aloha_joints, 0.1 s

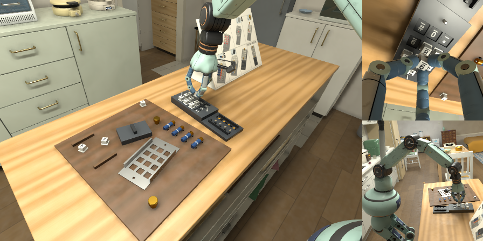R joints 24 43 78 12 50 -115, 547 -222 78, 8 8 -99, 10 99 9, 15, tips 0 -15 146, 15 9 146, -13 8 147. Torso joints 262. Base. Camera 148 299 467, 52 -57 -63, -72 -70 4
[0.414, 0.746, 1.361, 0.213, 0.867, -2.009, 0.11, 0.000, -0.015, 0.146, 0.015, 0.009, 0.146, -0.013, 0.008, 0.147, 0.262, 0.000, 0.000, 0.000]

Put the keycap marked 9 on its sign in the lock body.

[0.439, 0.768, 1.363, 0.214, 0.850, -2.085, 0.00, 0.000, -0.010, 0.144, 0.008, 0.005, 0.143, -0.007, 0.005, 0.144, 0.262, 0.000, 0.000, 0.000]
